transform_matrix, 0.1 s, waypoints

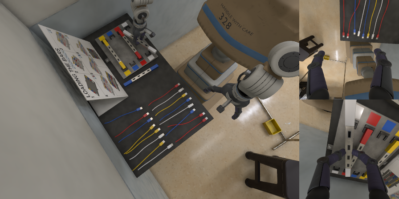R 358 -350 76, 2 -8 -100, 98 20 0, 11, tips 0 -15 146, 0 12 146. L 373 167 250, 0 0 -100, 0 -100 0, 126, tips 0 75 146, 0 -74 147. Base. Camera 675 87 860, -17 -18 -97, -75 66 0
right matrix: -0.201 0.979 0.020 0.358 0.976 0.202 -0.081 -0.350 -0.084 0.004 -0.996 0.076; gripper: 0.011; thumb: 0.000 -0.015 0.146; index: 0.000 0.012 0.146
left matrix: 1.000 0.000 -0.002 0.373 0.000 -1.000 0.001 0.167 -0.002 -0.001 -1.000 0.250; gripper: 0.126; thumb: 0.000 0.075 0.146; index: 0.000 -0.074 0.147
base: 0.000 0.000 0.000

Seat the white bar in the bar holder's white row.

right matrix: 0.096 0.995 -0.008 0.342 0.991 -0.096 -0.088 -0.393 -0.089 0.001 -0.996 0.055; gripper: 0.000; thumb: 0.000 0.012 0.132; index: 0.000 -0.023 0.124
left matrix: 1.000 0.000 -0.001 0.373 0.000 -1.000 0.000 0.167 -0.001 0.000 -1.000 0.250
